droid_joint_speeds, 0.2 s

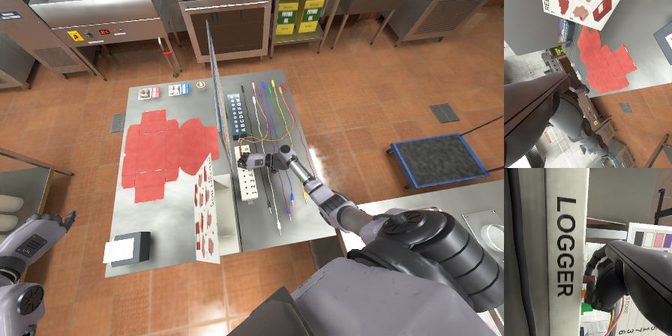R joints 5 15 74 106 -54 -155, 538 -187 52, 87 27 -41, -10 92 38, 0, tips 10 37 107, 22 56 109, 5 45 63, -12 43 56, -28 40 51. L joints 3 55 123 49 -59 -72, 546 431 353, 77 41 -49, -28 90 33, 71, tips 15 12 123, 26 -104 124, 5 -44 74, -11 -40 66, -27 -37 59. Torso joints 559. Base. Head -34 69. Camera 206 -32 843, 30 -20 -93, -57 -82 0

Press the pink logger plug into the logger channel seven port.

[-0.03, 0.01, 0.09, -0.03, 0.02, 0.07, 0.97, -0.011, -0.067, 0.024, 0.005, 0.078, 0.030, 0.000, -0.004, 0.024, 0.000, -0.006, 0.024, 0.003, -0.003, 0.024, 0.01, -0.01, 0.00, 0.00, -0.01, -0.01, 0.25, 0.000, 0.000, 0.000, 0.000, 0.000, 0.000, 0.000, 0.000, 0.000, 0.000, 0.000, 0.000, 0.000, 0.000, 0.000, 0.001, 0.000, 0.000, 0.00, 0.00, 0.00]
